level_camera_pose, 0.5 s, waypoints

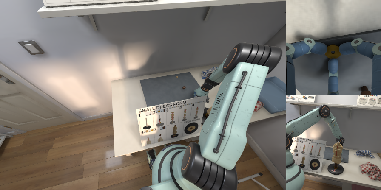R 469 716 448, 1 100 0, -88 0 47, 23, tips 0 -20 133, 17 10 133, -17 9 133. Base. Camera 725, 0 82 57, 100 0 0
R617679362501600500412500547023t500500500i500500500m500500500 B500500500

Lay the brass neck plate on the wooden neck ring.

R617680362500600500412500547008t500505497i492496495m508496495
